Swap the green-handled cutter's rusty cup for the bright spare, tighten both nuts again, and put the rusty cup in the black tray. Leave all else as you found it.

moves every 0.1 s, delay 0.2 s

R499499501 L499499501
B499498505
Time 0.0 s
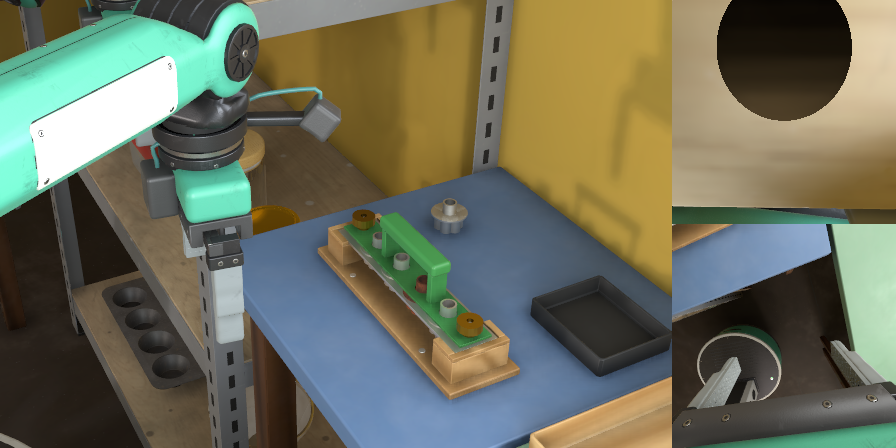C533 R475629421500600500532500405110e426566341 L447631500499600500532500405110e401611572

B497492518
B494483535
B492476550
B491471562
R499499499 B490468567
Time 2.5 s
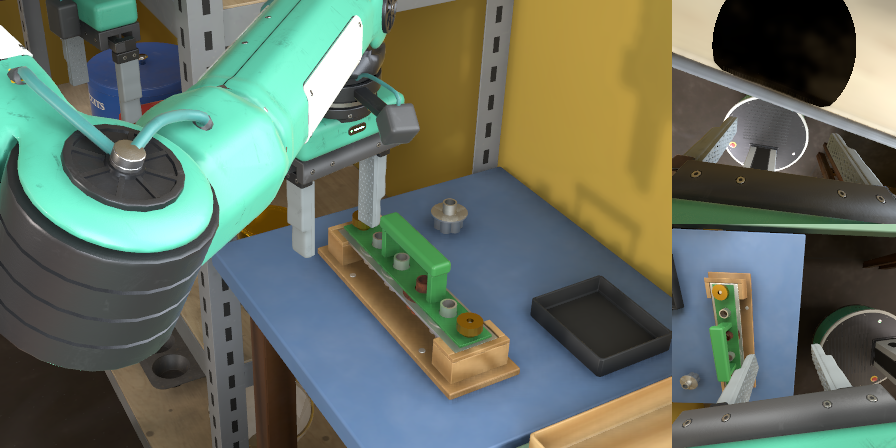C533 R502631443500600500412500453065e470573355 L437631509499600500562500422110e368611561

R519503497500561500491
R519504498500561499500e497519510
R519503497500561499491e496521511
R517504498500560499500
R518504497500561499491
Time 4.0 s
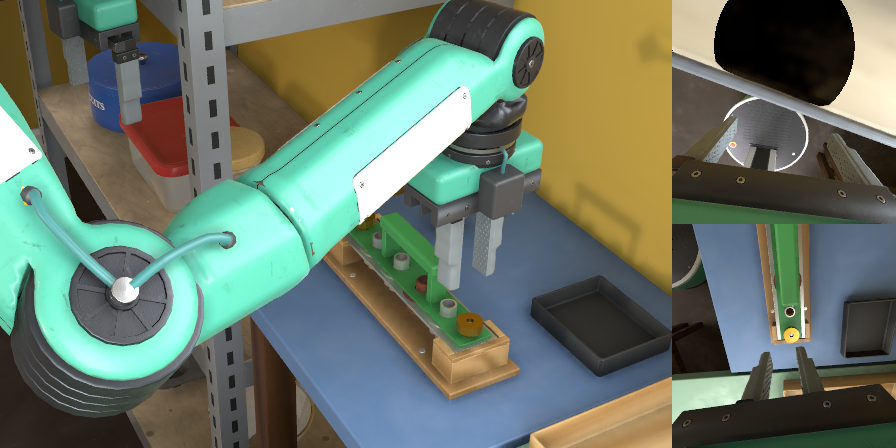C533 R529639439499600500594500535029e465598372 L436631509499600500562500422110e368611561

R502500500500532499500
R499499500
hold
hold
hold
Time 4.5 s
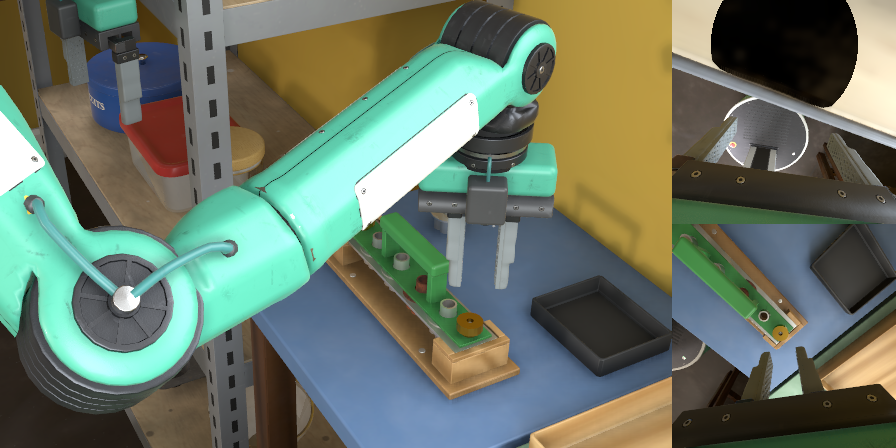C533 R531640438500600500599500489029e465600375 L436631509499600500562500422110e368611561

hold
R498498501
R497497501
R498497501
hold
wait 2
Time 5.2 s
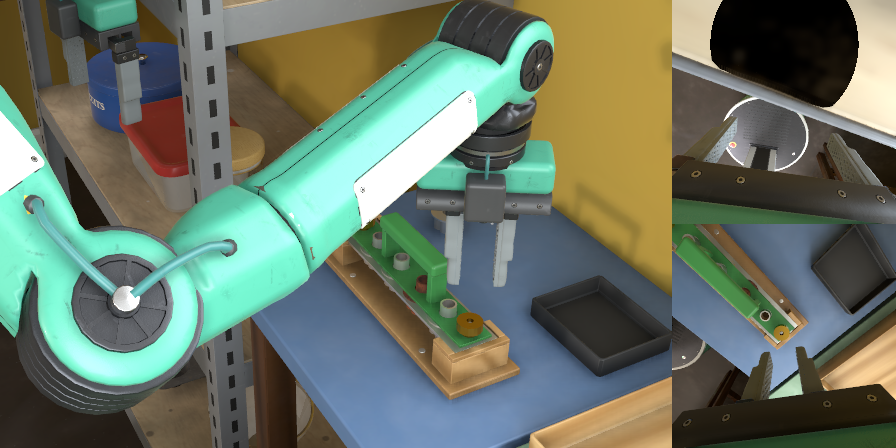C533 R531640439500600500599500489029e465600375 L437631509499600500562500422110e368611561

R498508504500506500500
R497517507500513500500
R497524507500516500500
R499525505500515500500
R499523503500509500500
R499517501
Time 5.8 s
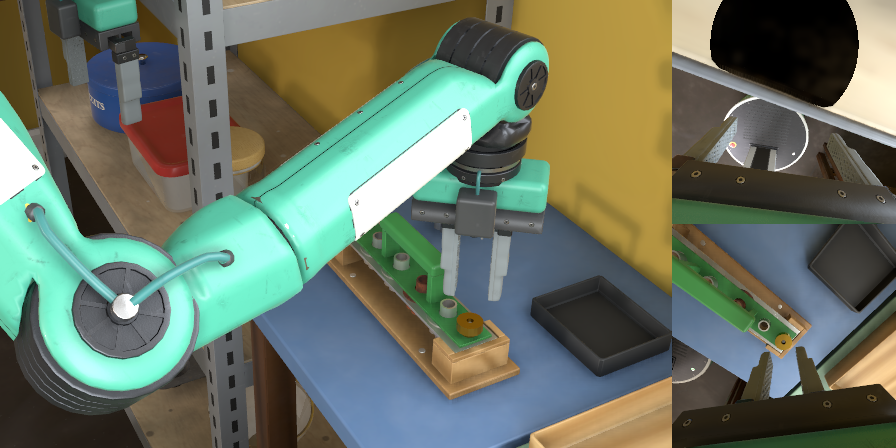C533 R530648441500600500596500472029e462605379 L437631509499600500562500422110e368611561

R498512500
R499508500
R499504500
hold
hold
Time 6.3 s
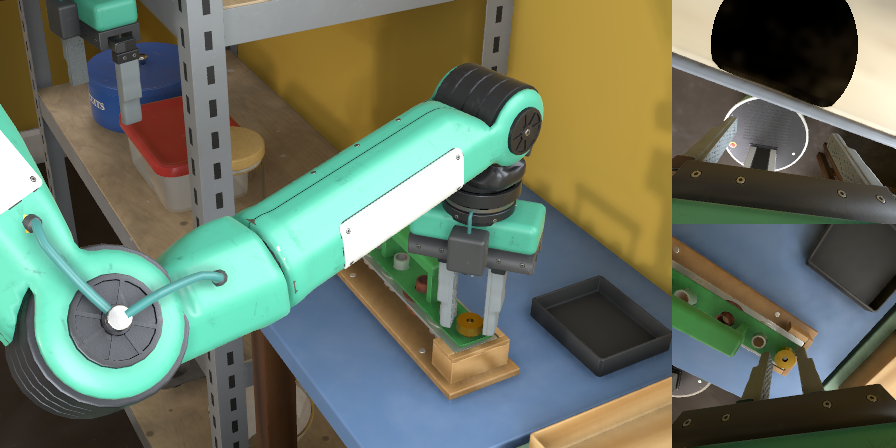C533 R530656442500600500594500467029e461607380 L437631509499600500562500422110e368611561

R499498500500500499488
hold
hold
R499498500500500500500
hold
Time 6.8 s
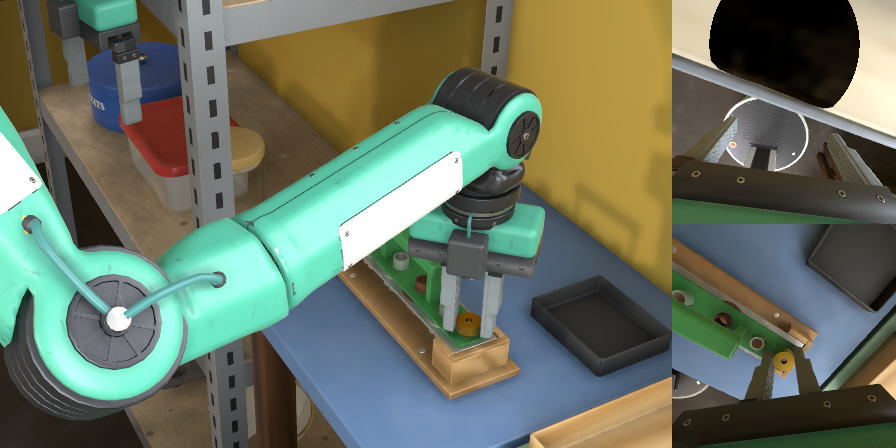C533 R530656442500600500595500467024e461607380 L437631509499600500562500422110e368611561

R499498500500500500490
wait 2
R498498499500476500500
R498498499500451500500
R499498499500439500500
R499498499499439500500
R499498499499438500500e511483492
R498499499499438500500
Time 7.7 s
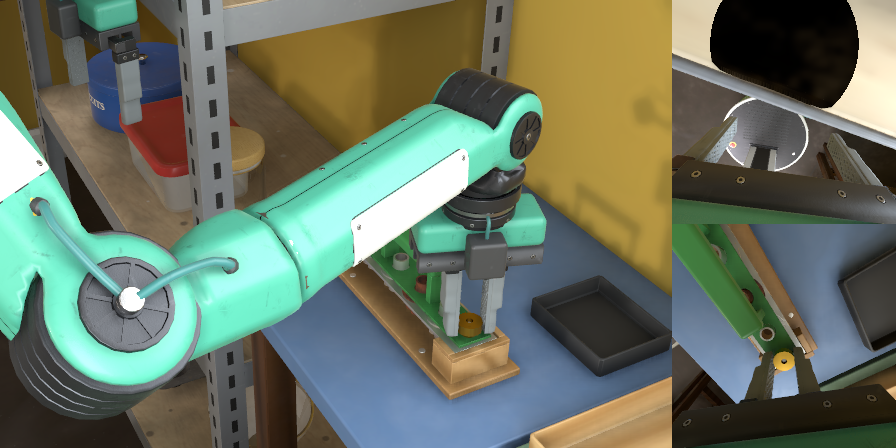C533 R530656442500600501594500533024e465599374 L437631509499600500562500422110e368611561

R498499499499439499500
R498499499499439499500
R499499499499440500500
R499499499499439500500
R499499499499439499500
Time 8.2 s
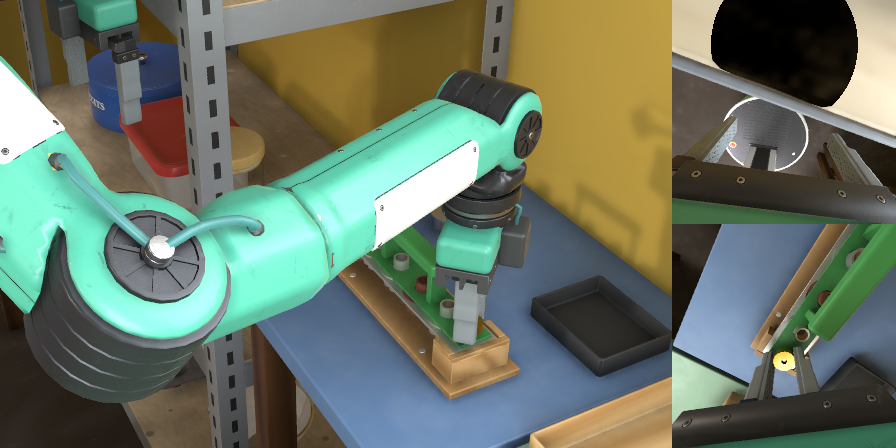C533 R530656442500600501511499599024e470590370 L437631509499600500562500422110e369611561

R499499499499439499500
R499499499499439499500
R498499499499440499500
R498499499499439499500
R498499499499438499500
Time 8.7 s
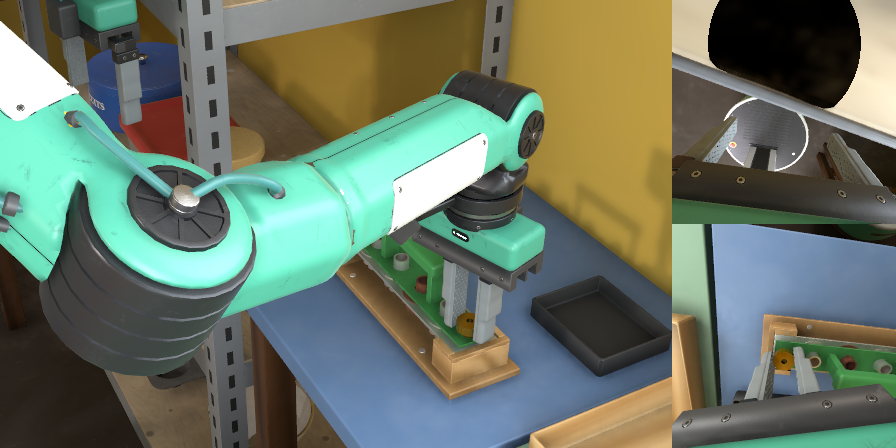C533 R530656442500600501416499554024e474583368 L437631509499600500562500422110e369611561

R498499499499439499500
R498499499499439499500
R498499498498438500500
R498499498498439500500
R498499498499438500500
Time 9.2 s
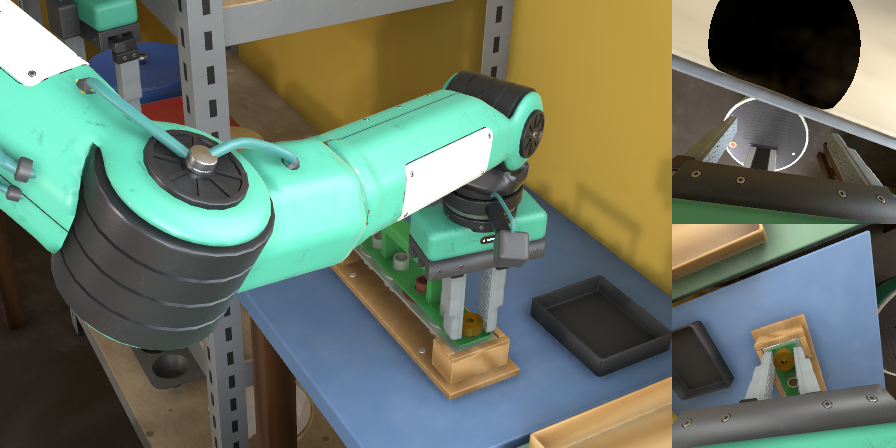C533 R530655442500600501415501448024e476578367 L437631509499600500562500422110e368611561

R497499498499439500500
R497499498499439500500
R497499498499443500500
R497499498499463500500
R497499497500486500510
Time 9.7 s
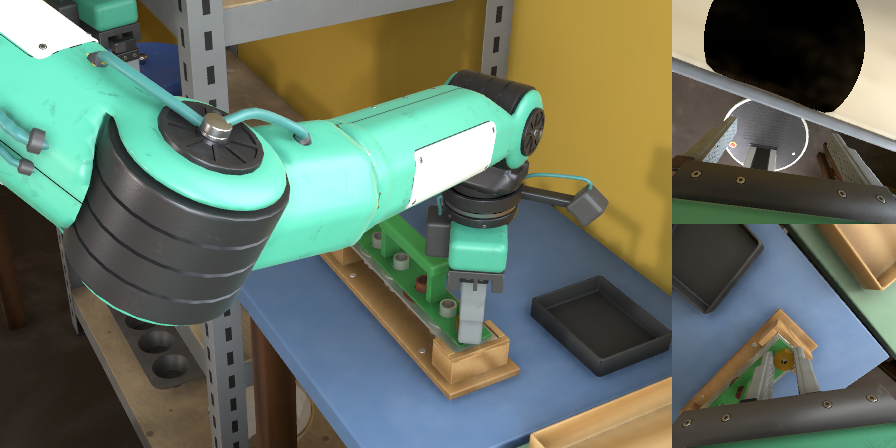C533 R531655442500600500509500400024e478574367 L437631509499600500562500422110e368611561

R497499497500498500505
R498499499
hold
R500499500499504500500
R500499500500525500500e498508503
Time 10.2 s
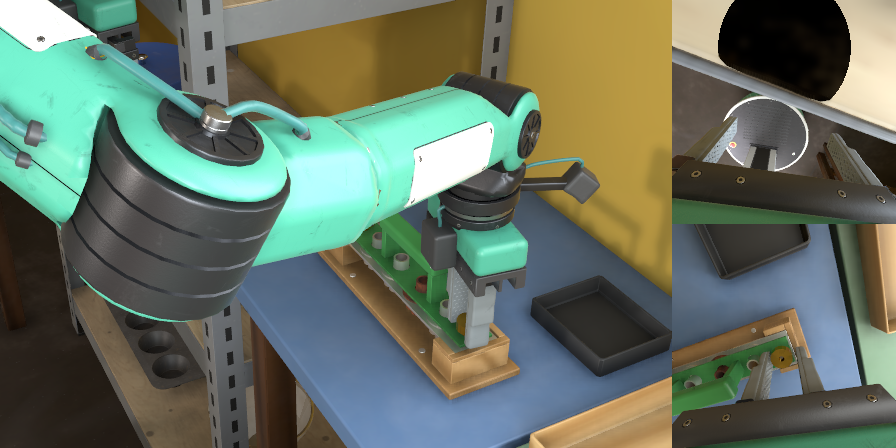C533 R530655441500600501531500405029e478574367 L436631509499600500562500422110e369611561

R500499500500548500500
R499499499500560500500
R499498500500561500500
R499498500501562500500
R499498500501561500500
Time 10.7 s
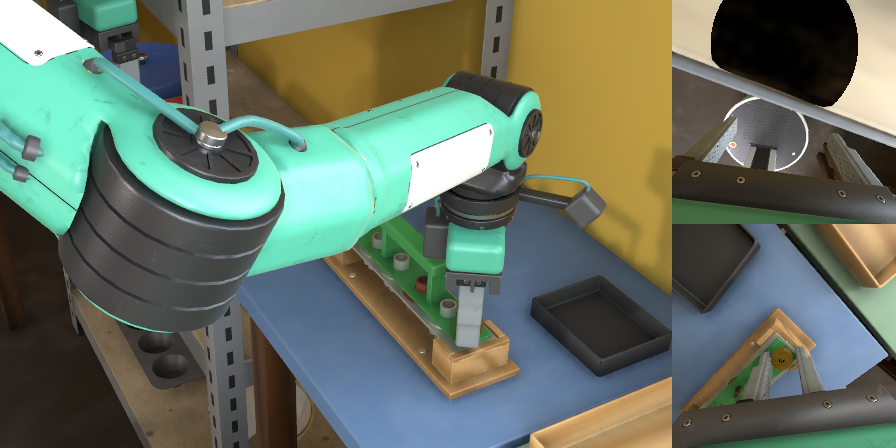C533 R530656441500600500464500407029e477577367 L437631509499600500562500422110e368611561

R499499500500561500500
R499499500500561500500
R499499501500561500500e495513504
R498499501500560500500
R498499501500560500500
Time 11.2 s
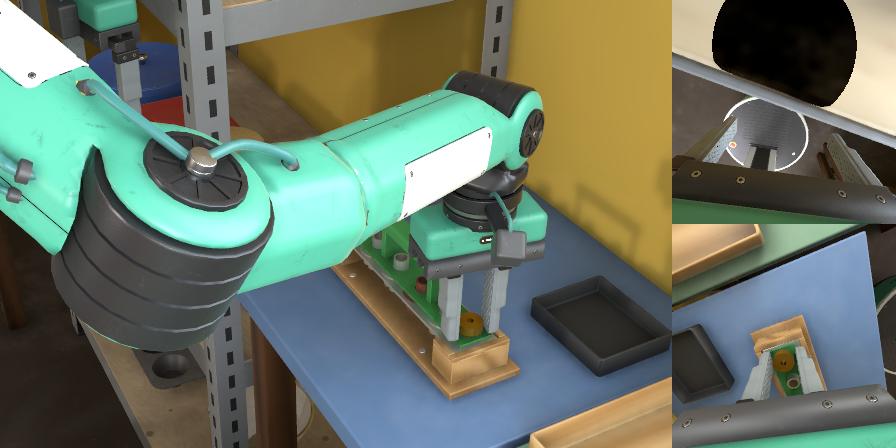C533 R530656441500600500400500492029e475581368 L437631509499600500562500422110e369611561

R499498501501561500500
R499498500501562499500
R499499500500561500500e493515505
R498499501500561500500
R499499501500561500500
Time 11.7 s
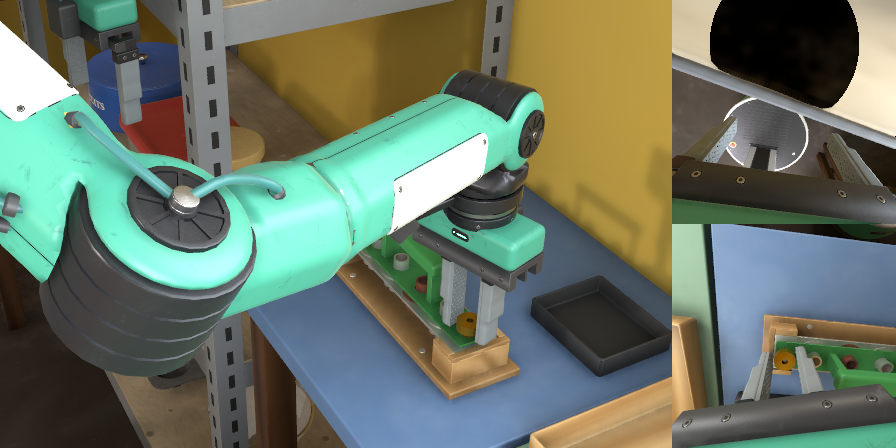C533 R530655441500600500448500586029e472587369 L437631509499600500562500422110e369611561

R499498501500561500500
R499498501500562500500e491518509
R498499500500562500500
R498499500500561500500
R499499501500560500500
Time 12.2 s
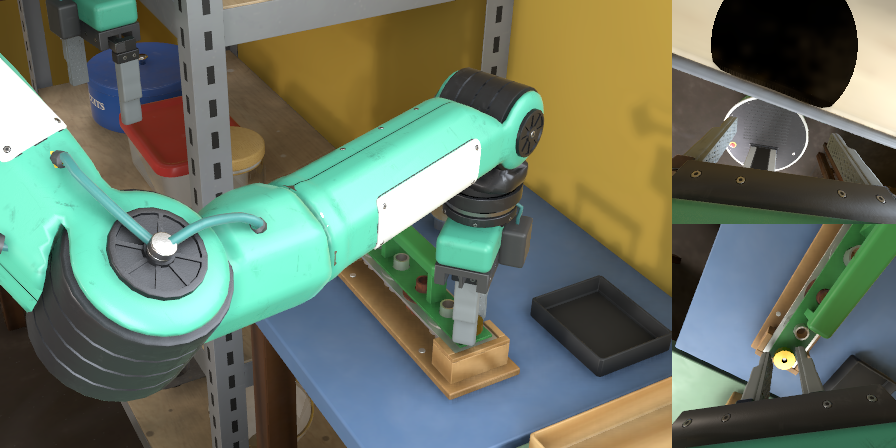C533 R530655441500600500555500583029e467595372 L437631509499600500562500422110e369611561

R499499501500560500500e489520514
R499499501500561500500
R499499501500556500500
R499498500500535499500
R499498500500514499488
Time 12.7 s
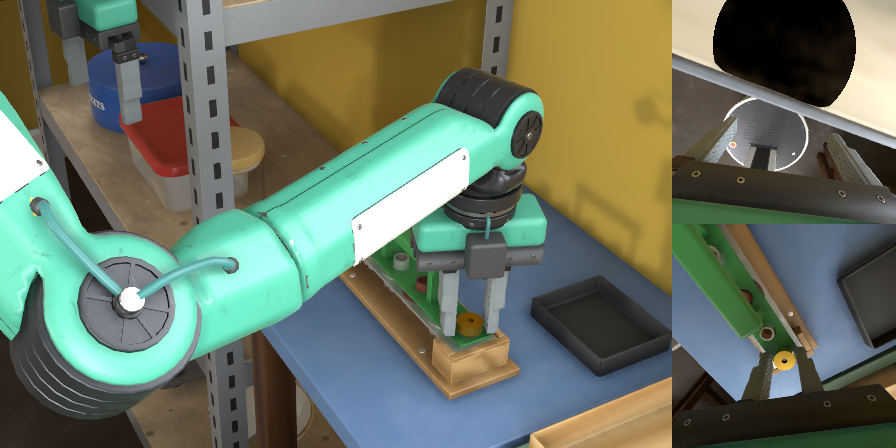C533 R530656441500600500599500488029e462605378 L437631509499600500562500422110e368611561

R499499500500502500500
hold
hold
hold
hold
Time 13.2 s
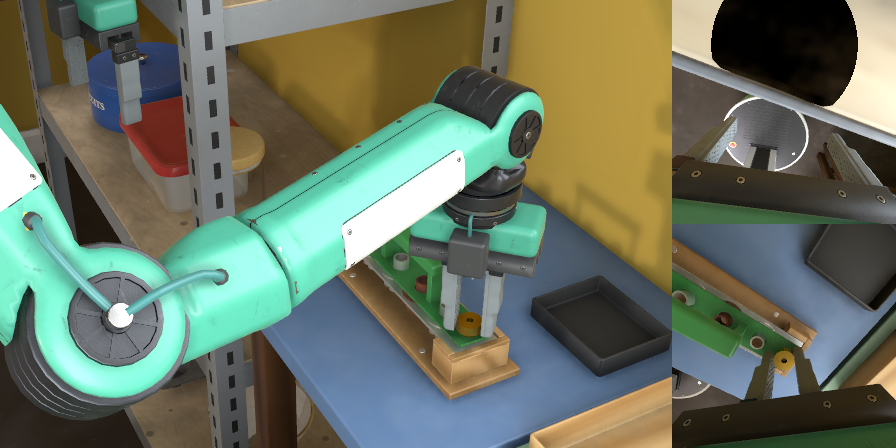C533 R530655441500600500594500467024e461606379 L436631509499600500562500422110e368611561

R498499500500475500490
R498500500499451500500
R498500499499440500500e511483489
R498500499499439500500
R498500499499438500500
R498500499499439500500
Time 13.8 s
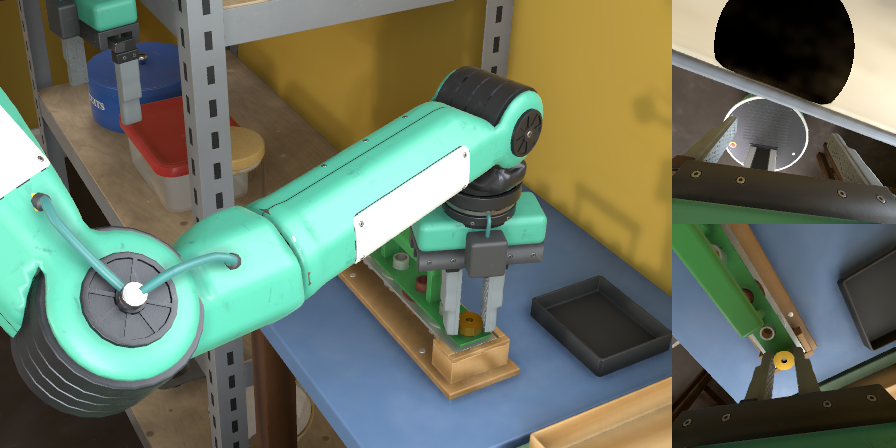C533 R530655442500600500594500534024e466599374 L436631509499600500562500422110e368611561

R498500498499439500500
R498500498499439500500
R498500498499439499500
R498500498499438499500
R498500498499439500500
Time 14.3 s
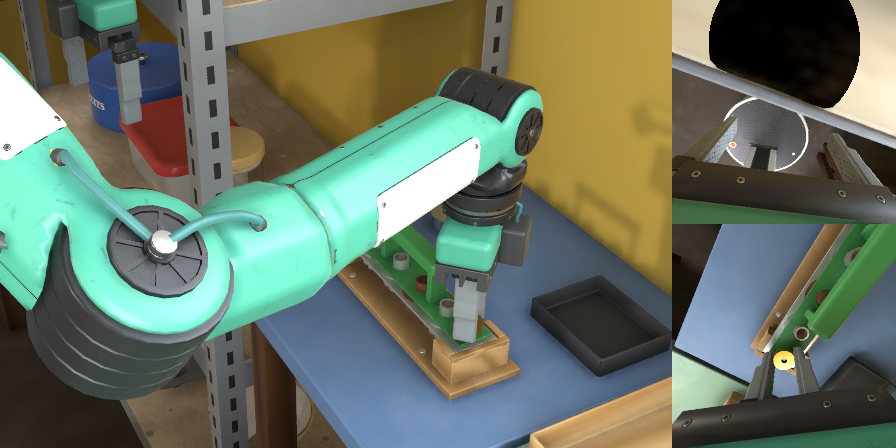C533 R530655442500600500511500599024e471589370 L436631509499600500562500422110e369611561

R498500498499439500500
R498500498499438500500
R498500498498438500500
R498500498498439499500e504494501
R498500498499439499500
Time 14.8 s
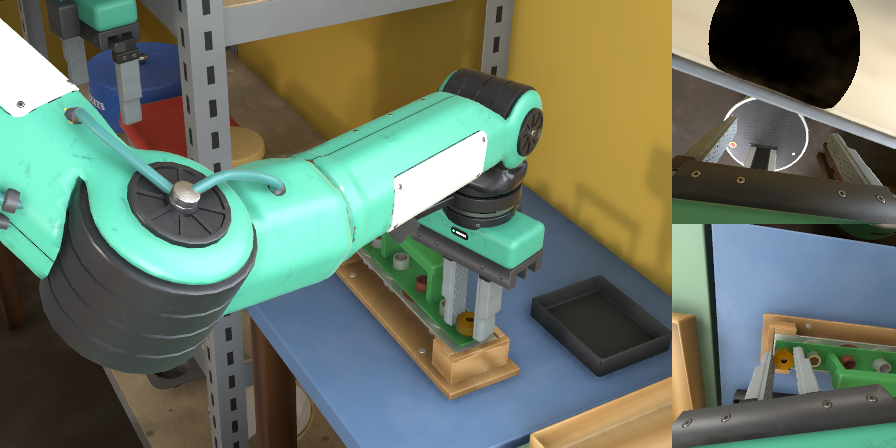C533 R530655442500600501415499553024e474582368 L437631509499600500562500422110e369611561

R498500498499439500500
R498500497498439500500
R498500497498438500500
R498500497499438499500
R498500497499439500500
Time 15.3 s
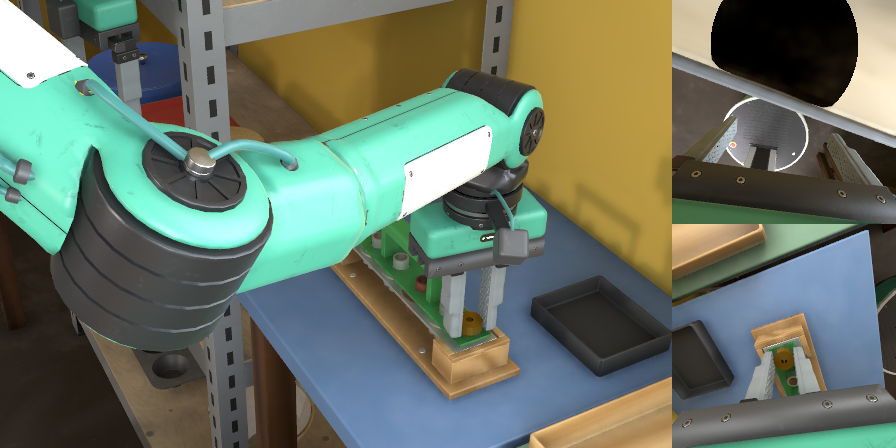C533 R530655442500600501415501448024e476578367 L437631509499600500562500422110e368611561

R497500497498439500500
R497500497498438500500
R497500497499442500500
R497500496499463500500
R497501496499486500510
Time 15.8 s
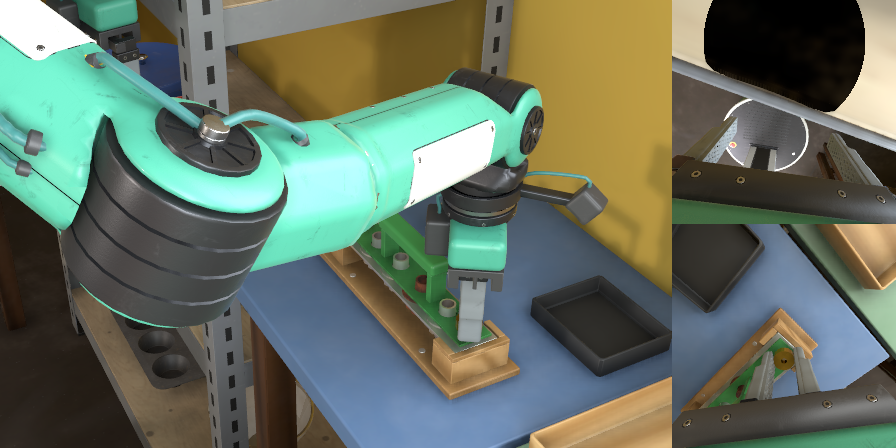C533 R530655442501600501510501400024e478574367 L437631509499600500562500422110e368611561

R497501496499498501505
hold
hold
hold
hold
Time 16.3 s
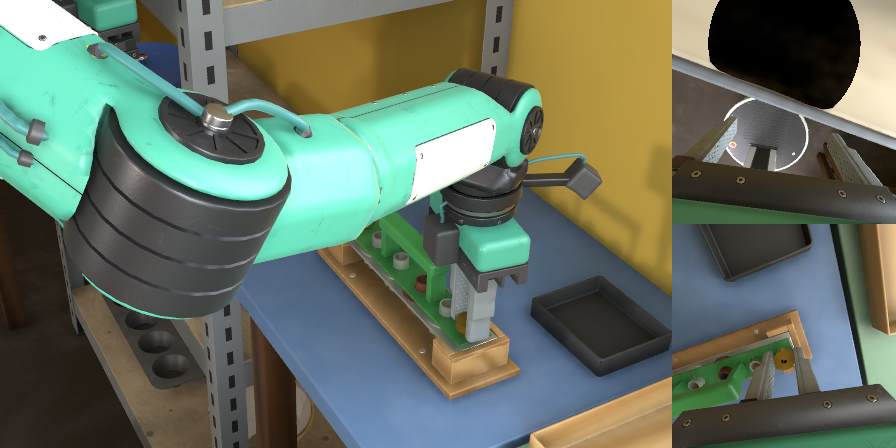C533 R530655442500600501531501405024e478574367 L437631509499600500562500422110e368611561

R499499499499504500500
R499499499499525500500
R500499499500548500500
R500499499500559500500
R500498499500562500500
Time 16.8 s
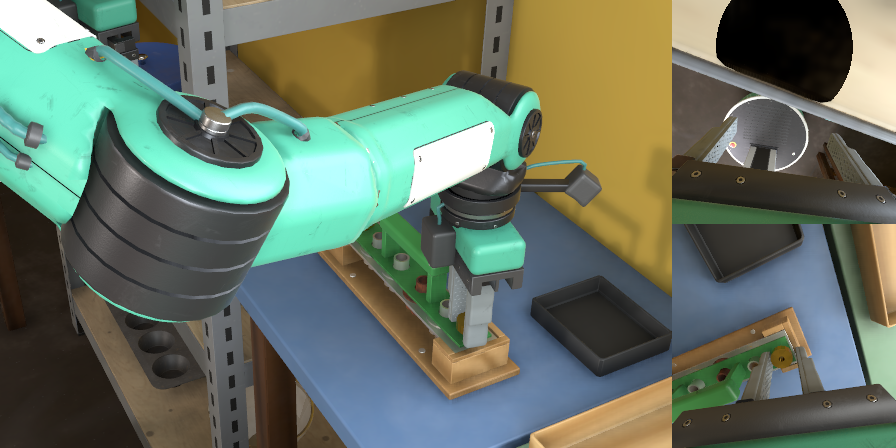C533 R530655442500600500509500400029e477575367 L436631509499600500562500422110e368611561

R500498499500562500500e496511503
R499498499500562500500
R499498499500562500500
R499499500500561500500
R499499501500561500500
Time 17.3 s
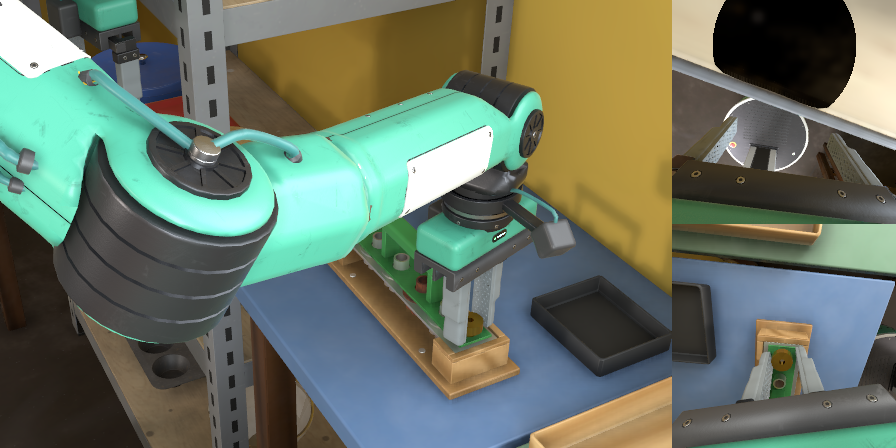C533 R530655441500600500414500449029e476579367 L437631509499600500562500422110e368611561

R499498501500562500500
R499498501500561500500e495513504
R498499501500561500500
R498499501500560500500
R499498500500561499500
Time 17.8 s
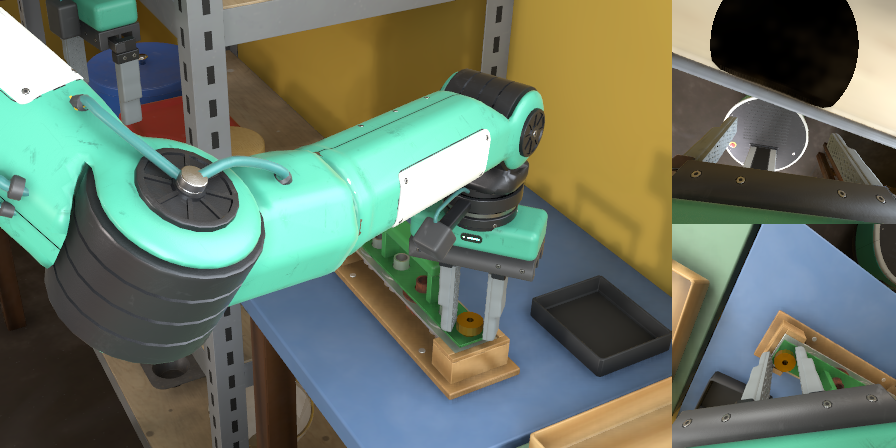C533 R530655441499600500416499555029e473584368 L437631509499600500562500422110e368611561

R499499500500562499500e493515505
R499499501500562500500
R499499501501561500500
R499498501501561500500
R498498500500561500500e491518509
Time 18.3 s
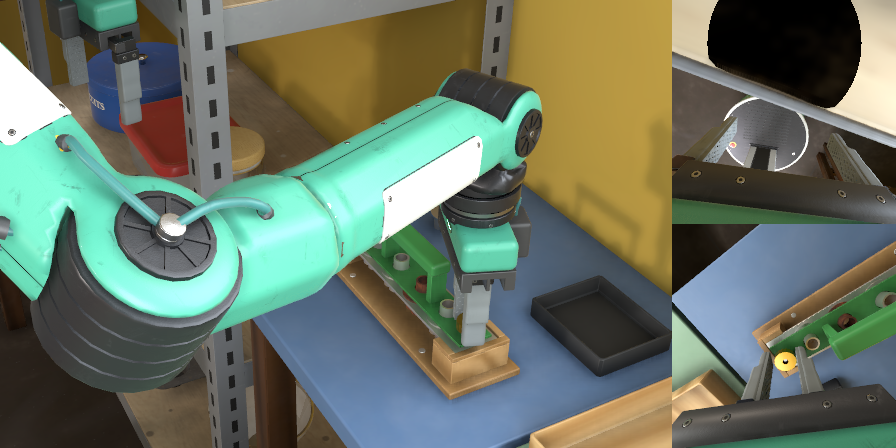C533 R530655441500600500513500599029e470591370 L436631509499600500562500422110e369611561

R498499501500561500500
R499499501500560500500
R500499500500561500500
R499499500500561500500e489521515
R498499501500556500500
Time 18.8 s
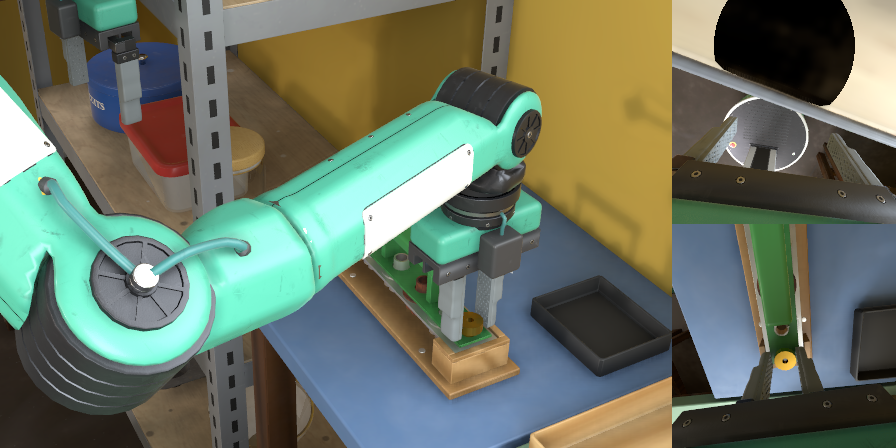C533 R530655441500600500595500531029e465600374 L437631509499600500562500422110e369611561

R498498501500536500500
R499498500500513500489
hold
hold
hold
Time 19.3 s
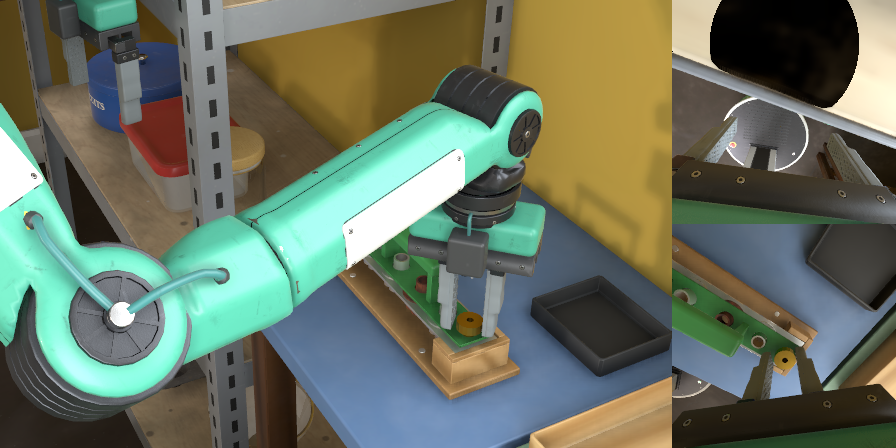C533 R530655441500600500594500467023e462605378 L437631509499600500562500422110e369611561

R499499500500500499492
hold
hold
R499500500500475500500
R499500500499450500504
R499500499499440499500
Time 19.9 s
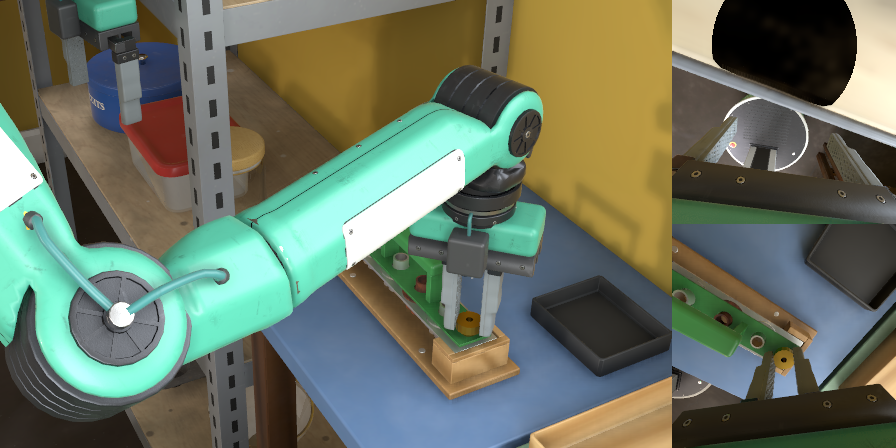C533 R530655441500600500598500480022e463604377 L436631509499600500562500422110e369611561

R498500499499440499500
R498500499499440499500
R498500499499439499500e509485495
R498500499499439500500
R498500499499438500500
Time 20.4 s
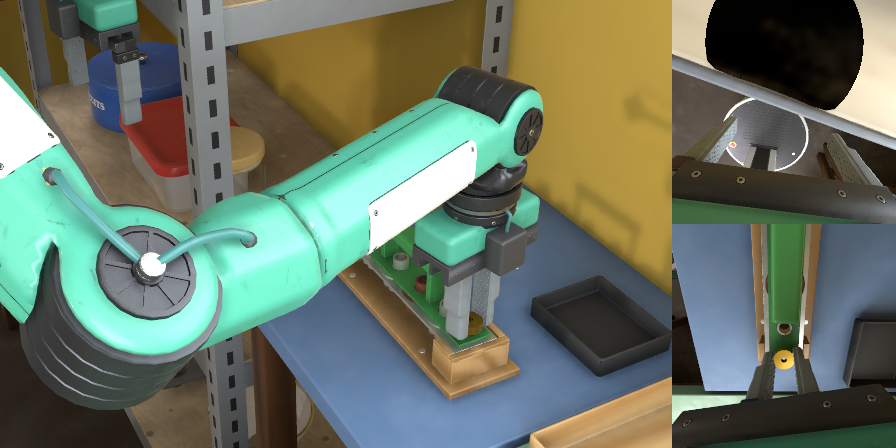C533 R530655442500600501562500578022e468594371 L437631509499600500562500422110e369611561

R498500498499439499500
R498500498499439499500
R498500498499439500500
R498500498498440500500
R498500497498439499500
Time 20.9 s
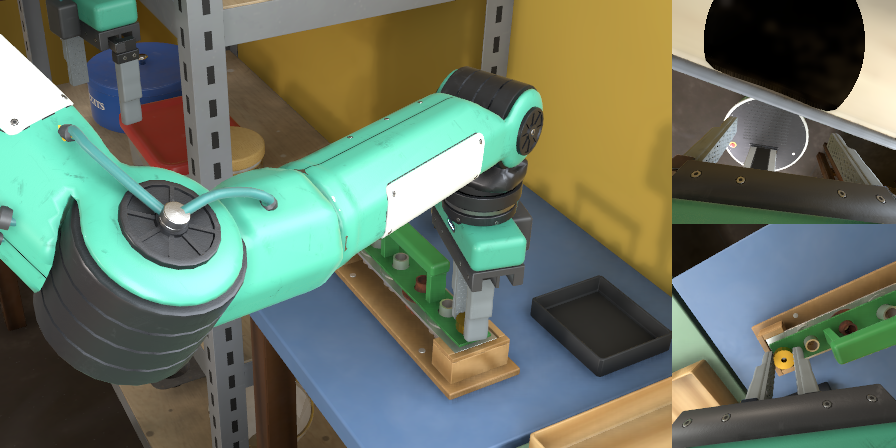C533 R530655442500600501456499590022e472586369 L436631509499600500562500422110e368611561

R498500497499439499500
R498500497499439500500
R498501497498438500500
R498501497498439499500
R498500497498439499500
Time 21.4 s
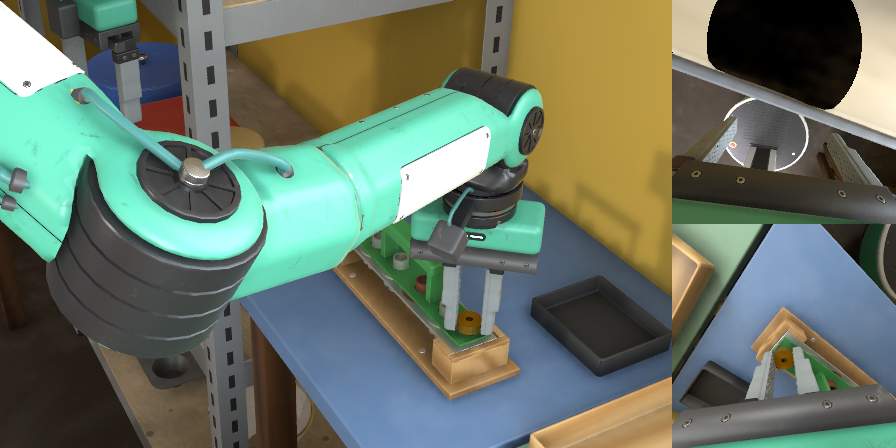C533 R530655442500600501400500500022e475580368 L436631509499600500562500422110e368611561

R498500497498439499500
R498501497498439500500
R498501496498439500500
R498501496498439500500
R498501496499438499500
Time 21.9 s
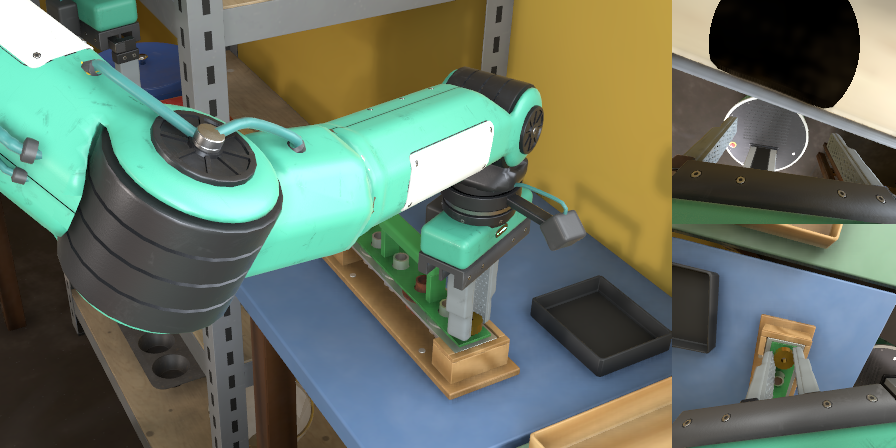C533 R530655442500600501456501410022e477576367 L436631509499600500562500422110e368611561

R498501496499444499500
R498501496498463500500
R498501497498486500510
R498501497499498500506
hold
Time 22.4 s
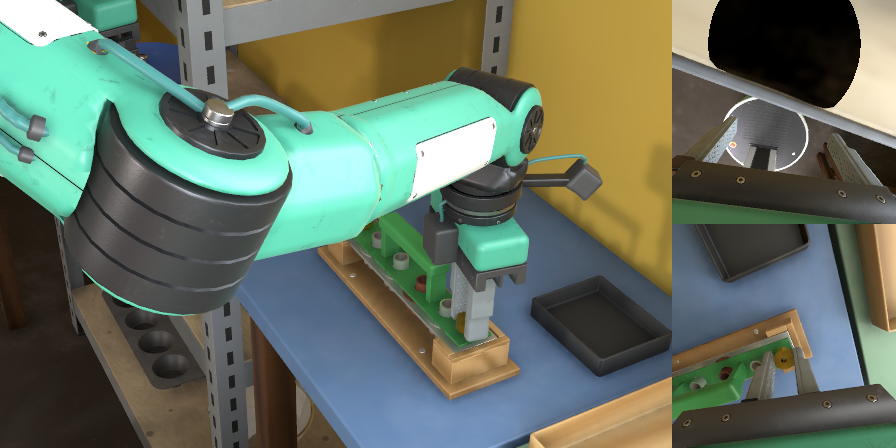C533 R530655442500600501531501405026e478573367 L437631509499600500562500422110e368611561

hold
R499498500499504500500
R499498500499525500500
R500498500500547500500e497509502
R500498500500559500500
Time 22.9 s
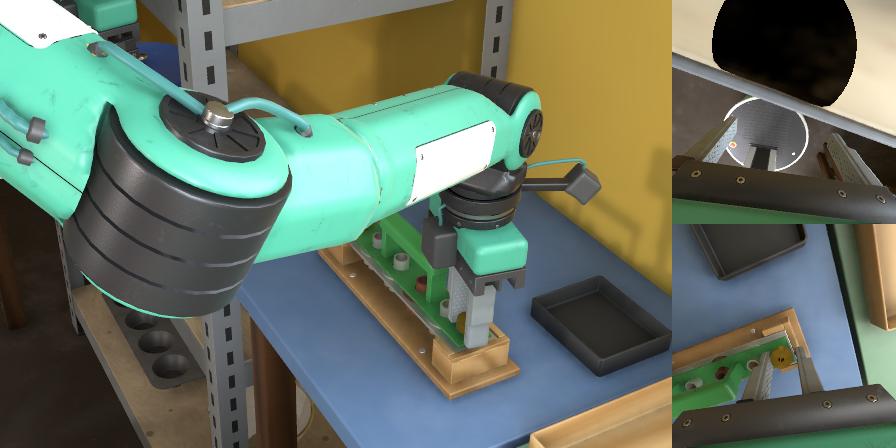C533 R530655441500600500517500402029e478574367 L437631509499600500562500422110e368611561

R499499500500561500500
R499499500500561499500
R498499500500561500500
R498499500501561500500
R499499499501561500500
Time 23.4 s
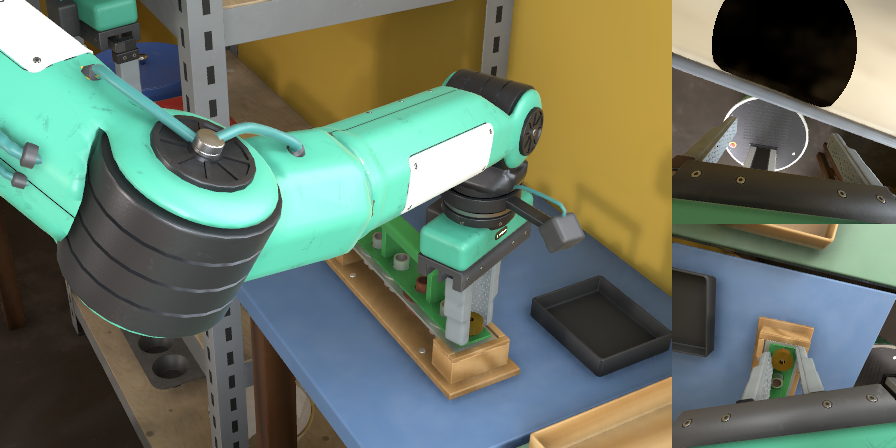C533 R530655442500600500420500440029e476578367 L437631509499600500562500422110e368611561

R499499500500560500500e495512503
R498498501500561500500
R498499501500561500500
R499498501500561500500
R499499501500562500500
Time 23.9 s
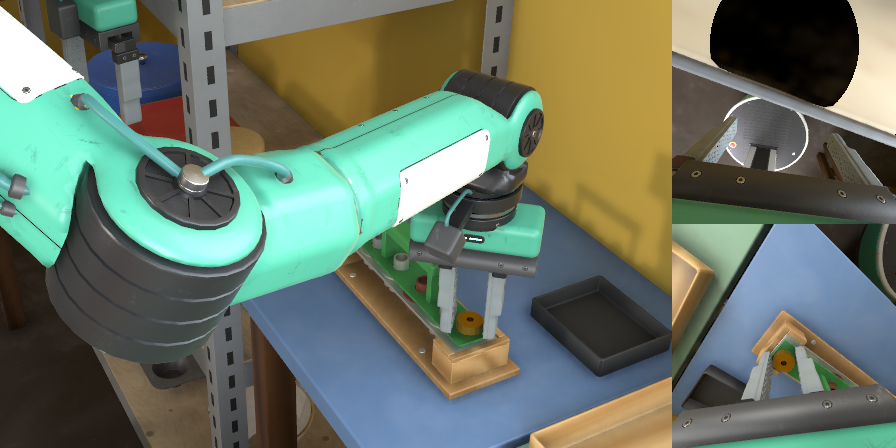C533 R530655441500600500411500545028e474582368 L437631509499600500562500422110e369611561

R499499500500561499500e493515505
R499499500500561499500
R498498501501561500500
R499498501501561500500
R499499501500560500500
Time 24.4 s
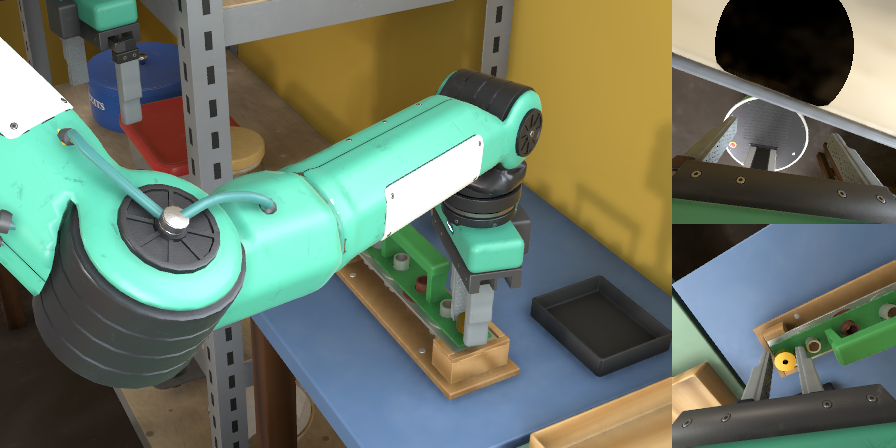C533 R530655441500600500502500600028e471589369 L437631509499600500562500422110e368611561

R499499501500561500500e492518510
R499499500500561500500
R499499500500560500500
R499498501500561500500e490520513
R498499501501561500500
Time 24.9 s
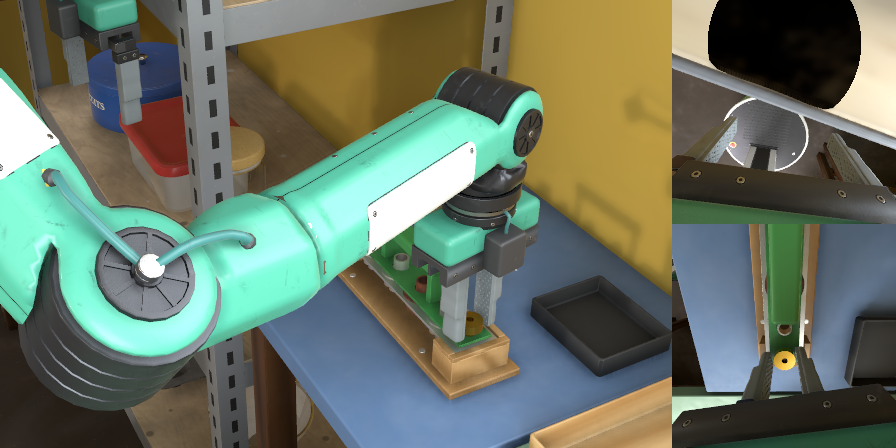C533 R530655441500600500591500542028e466597373 L437631509499600500562500422110e368611561

R498499501500556500500
R499499500500536500500
R499498500500514500489
hold
hold
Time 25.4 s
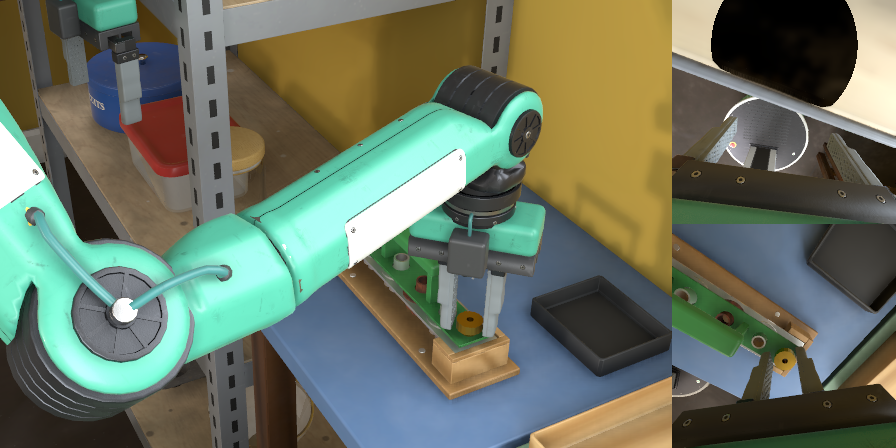C533 R530655441500600500594500467024e462604378 L437631509499600500562500422110e369611561

hold
hold
R499498500500500500490
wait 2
R498498500500475499500
R498498500499450499500
R498498500499439500500
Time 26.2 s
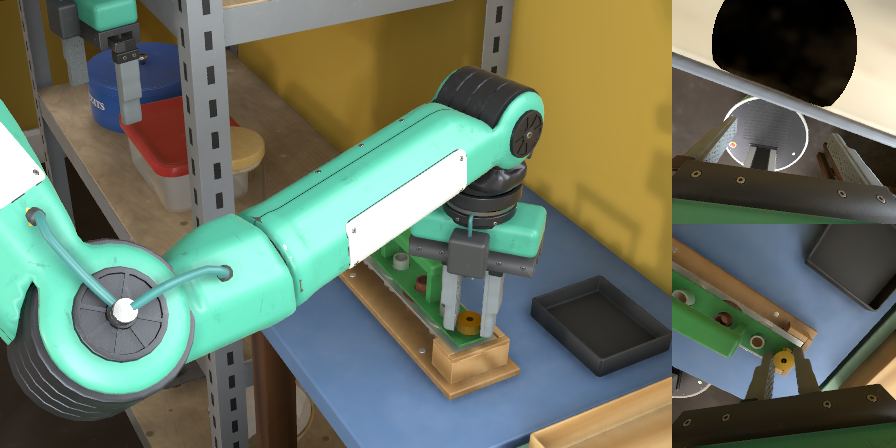C533 R530655441500600500598500479023e463603377 L437631509499600500562500422110e369611561

R498498499499439500500
R498498499499439500500e509484493
R498498499499439500500
R498498499499438500500
R498498499499439500500
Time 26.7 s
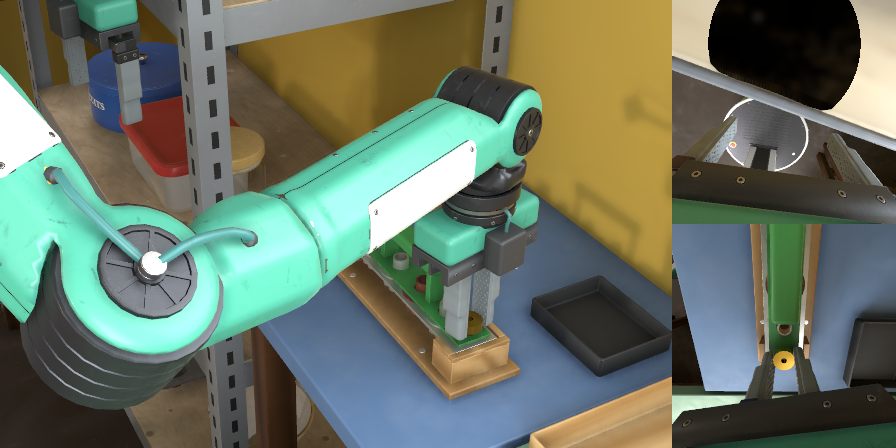C533 R530655442500600500562500578023e468593371 L437631509499600500562500422110e368611561

R498498498499439500500
R498499498499439500500
R498499498499438500500
R498498498499439500500
R498498498499439500500
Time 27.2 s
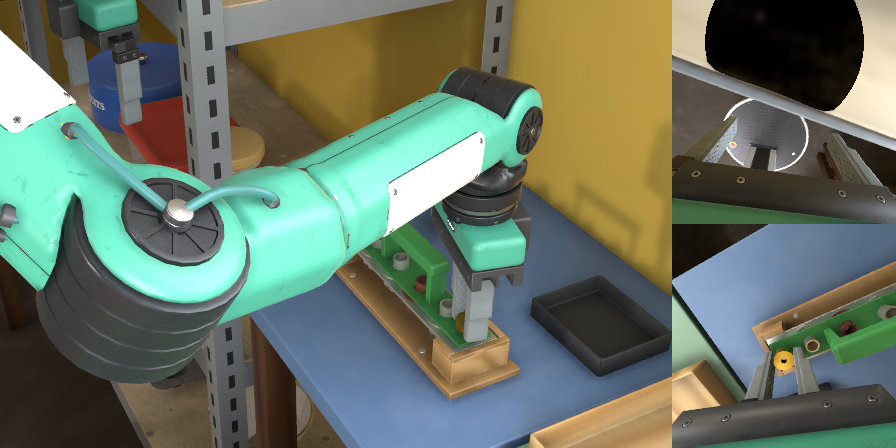C533 R530655442500600500457500590023e473585369 L437631509499600500562500422110e368611561

R498499498499439500500
R498499498499438500500
R498498499499438500500
R498498499499438500500
R498499499499438500500
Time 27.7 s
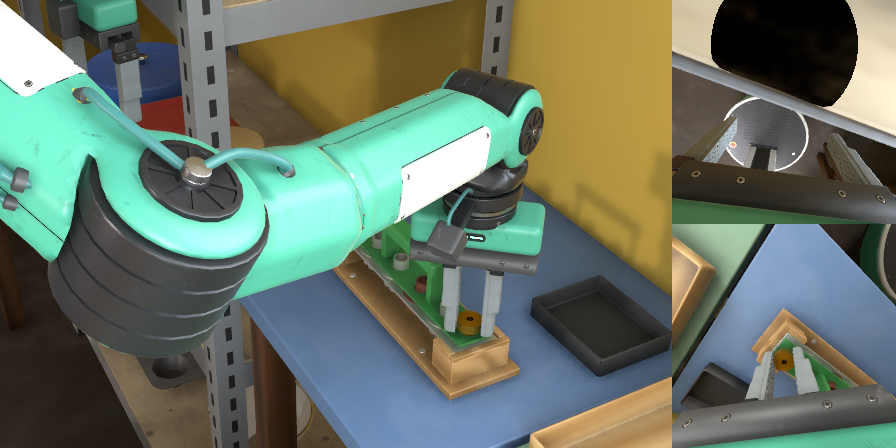C533 R530655442500600500400500501022e475580367 L437631509499600500562500422110e368611561

R497499499499439500500
R497499498499439500500
R497499498499439500500
R497499498499439500500
R497499498498438500500
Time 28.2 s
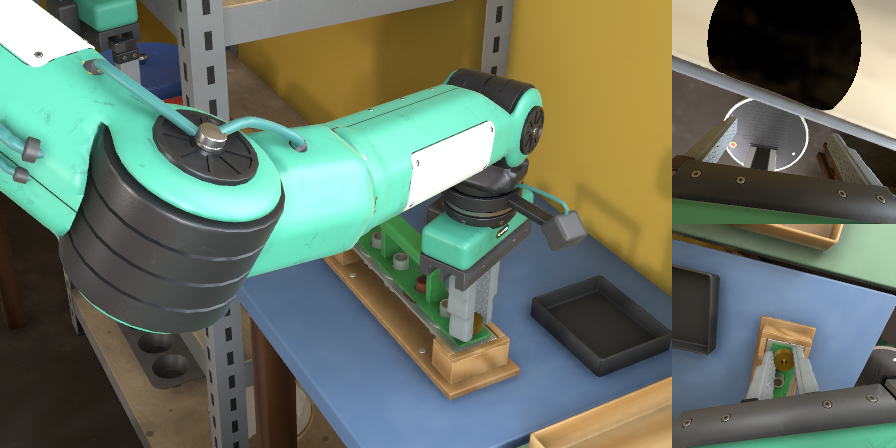C533 R531655442501600501455501411022e477575367 L437631509499600500562500422110e368611561

R497499497498442500500
R497499497499463501500
R497499497499486501510
R497499497499498501506
hold
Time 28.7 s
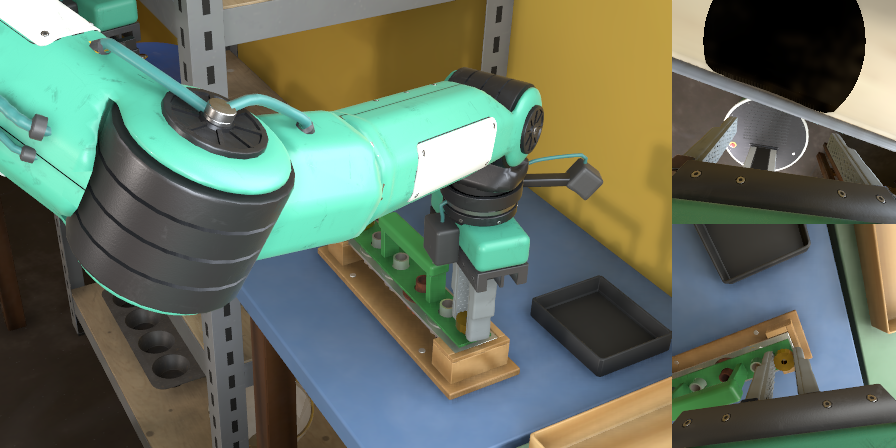C533 R531655442501600501531501405022e478573367 L437631509499600500562500422110e368611561

hold
hold
hold
R499499500499504500500
R499499500499525500500
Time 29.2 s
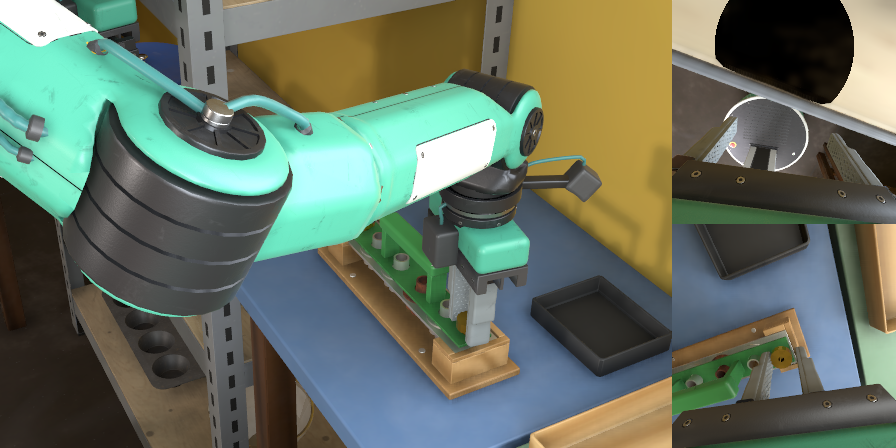C533 R530655441500600501531501405029e478573367 L436631509499600500562500422110e368611561

R499499500500547500500e497509502
R499499500500558500500
R499499499500560500500
R499499499500561500500
R499499499500561500500
